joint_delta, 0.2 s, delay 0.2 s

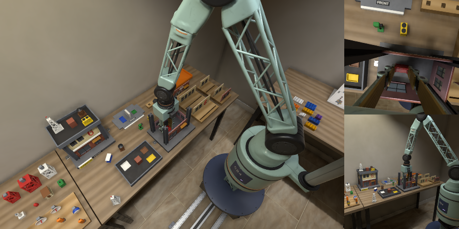R joints 54 33 133 0 15 -155, 350 -447 31, 0 0 -100, -98 -19 0, 47. Torso joints 30. Base. Camera 640 36 930, -33 -49 -80, -83 55 1

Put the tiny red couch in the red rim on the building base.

R500502501501496499515
